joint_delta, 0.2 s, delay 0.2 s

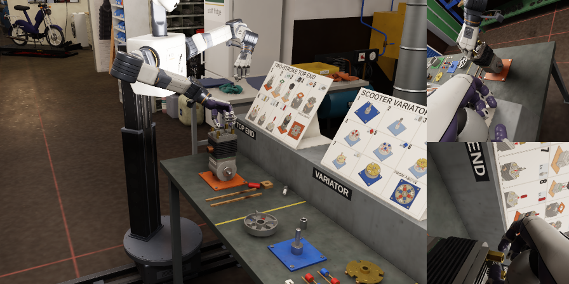R joints 111 63 -131 136 20 -54 36, 502 -237 221, 54 -41 -74, 60 80 -1, 11, tips 18 28 106, 18 65 107, 7 43 74, -10 40 66, -22 39 60. L joints 120 63 -112 125 124 -55 -34, 396 152 322, -1 0 -100, -7 100 0, 15, tips 17 -26 106, 17 -68 107, 7 -43 74, -10 -40 66, -22 -40 59. Torso joints 803. Base. Camera 1137 -1717 787, -40 84 -36, 91 43 -1

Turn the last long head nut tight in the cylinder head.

R635544393406900812060501t500500500i500500500m500500500r500500500l500500500 L499500499500499500500499t500500500i500500500m500500500r500500500l500500500 T501 B500500500
